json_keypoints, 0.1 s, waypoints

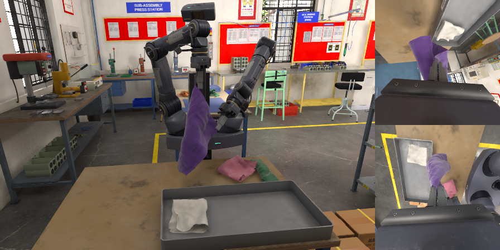R 430 -76 497, 5 -1 -100, -98 -17 -5, 2. L 407 8 300, 41 -62 -66, 91 29 30, 2. Base. Camera 1437 -218 665, -95 8 -32, 9 100 -3
{"right": {"points": [424.0, -75.5, 617.2, 440.9, -74.4, 497.9, 419.4, -78.1, 496.8]}, "left": {"points": [357.0, 82.7, 379.3, 416.7, 11.0, 303.1, 396.8, 4.6, 296.6]}, "base": [0.0, 0.0, 0.000]}

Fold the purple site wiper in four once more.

{"right": {"points": [424.1, -75.5, 617.2, 440.1, -74.6, 497.9, 420.4, -78.0, 496.9]}, "left": {"points": [356.3, 82.2, 379.5, 415.3, 10.4, 302.8, 396.7, 4.5, 296.8]}, "base": [0.3, 0.5, 0.000]}
